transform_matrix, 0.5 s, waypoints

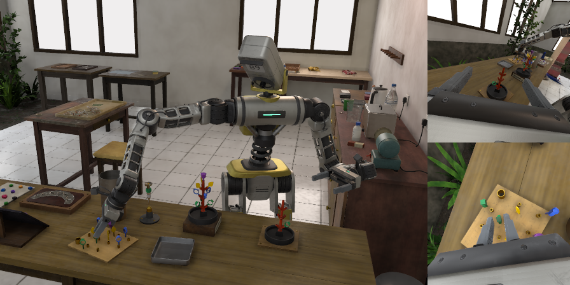R 360 -697 856, 5 -53 -85, -100 -10 0, 23. L 380 145 1016, 29 -95 -9, -96 -30 0, 110. Base. Camera 1675 -481 1649, -93 14 -33, 14 99 2
right matrix: 0.082 -0.995 0.050 0.360 -0.842 -0.096 -0.531 -0.697 0.534 0.001 -0.846 0.856; gripper: 0.023
left matrix: 0.028 -0.955 0.295 0.380 -0.086 -0.296 -0.951 0.145 0.996 0.001 -0.090 1.016; gripper: 0.110
base: 0.000 0.000 0.000

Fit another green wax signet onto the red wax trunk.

right matrix: 0.085 -0.995 0.060 0.360 -0.844 -0.104 -0.527 -0.703 0.530 -0.006 -0.848 0.846
left matrix: 0.029 -0.955 0.296 0.380 -0.088 -0.297 -0.951 0.146 0.996 0.002 -0.093 1.017
